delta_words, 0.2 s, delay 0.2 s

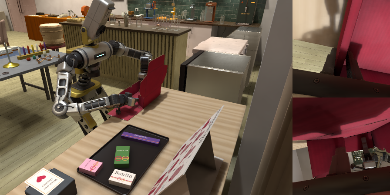R -59 620 1208, 57 36 74, -79 0 61, 0. L -6 631 1432, 1 100 -1, -49 0 -87, 22. Base. Camera 1445, 0 45 89, 100 0 0

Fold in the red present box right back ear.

R right 41 down 1 away 11 tipaway 2 cw 13 tipright 2 open 1 L down 7 away 2 tipaway 1 close 22 B500500500
